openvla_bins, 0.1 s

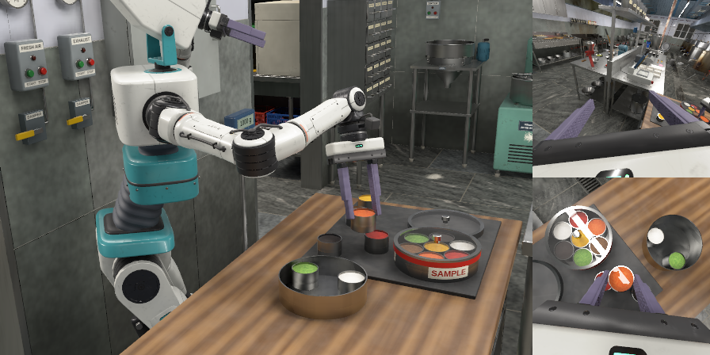R 224 80 1403, 13 99 -2, -96 12 -27, 56. L -16 -440 1937, 94 34 2, 0 5 -100, 128. Base. Camera 637, -3 -95 -31

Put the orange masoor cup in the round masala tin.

119 133 114 128 141 132 93 128 128 128 128 128 128 255 128 128 128
